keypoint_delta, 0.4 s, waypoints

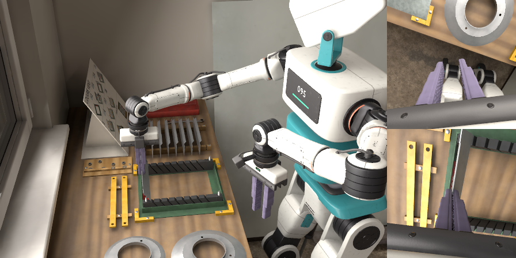R -193 1034 1421, 0 100 1, 99 0 13, 1. L 185 917 1067, 0 100 1, -57 0 82, 31. Base. Camera 1135, 0 52 85, 100 1 0

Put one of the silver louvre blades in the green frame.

R502505503507500499498499497 B500500500
